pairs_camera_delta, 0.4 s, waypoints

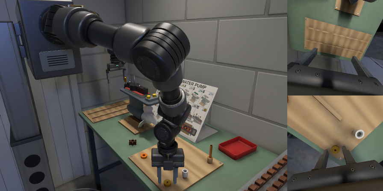R 87 307 713, 3 94 34, 100 -2 -6, 44. L -185 -107 1354, 4 94 33, -82 22 -53, 110. Base. Camera 560, -3 -94 -34

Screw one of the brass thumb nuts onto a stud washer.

R: position x=+0 y=+11 z=+4 | L: position x=+0 y=+0 z=+0 | base forward=+0 left=+0 turn_left=+0.0
